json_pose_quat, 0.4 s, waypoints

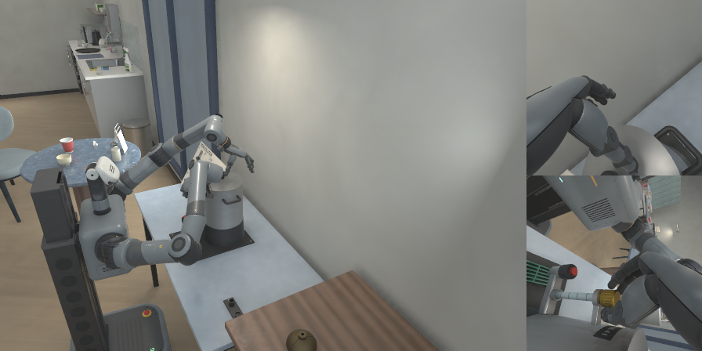R 432 18 274, 23 53 -82, -91 41 1, 32, tips 17 22 124, 26 71 125, 6 71 124, -13 40 67. L 632 -24 379, 0 0 -100, -100 0 0, 96, tips 17 13 122, 29 -106 123, 6 -107 125, -18 -107 121. Base. Camera 174 -1391 1115, 34 82 -46, 93 -38 2
{"right": {"position": [0.432, 0.018, 0.274], "rotation": [0.250, -0.517, 0.801, 0.167], "gripper": 0.032, "thumb": [0.017, 0.022, 0.124], "index": [0.026, 0.071, 0.125], "middle": [0.006, 0.071, 0.124], "ring": [-0.013, 0.040, 0.067]}, "left": {"position": [0.632, -0.024, 0.379], "rotation": [0.000, 0.707, -0.707, 0.000], "gripper": 0.096, "thumb": [0.017, 0.013, 0.122], "index": [0.029, -0.106, 0.123], "middle": [0.006, -0.107, 0.125], "ring": [-0.018, -0.107, 0.121]}, "base": [0.000, 0.000, 0.000]}

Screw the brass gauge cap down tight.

{"right": {"position": [0.431, 0.019, 0.273], "rotation": [0.277, -0.348, 0.889, 0.111], "gripper": 0.010, "thumb": [0.017, 0.031, 0.123], "index": [0.025, 0.063, 0.124], "middle": [0.006, 0.067, 0.124], "ring": [-0.013, 0.040, 0.066]}, "left": {"position": [0.631, -0.024, 0.379]}}
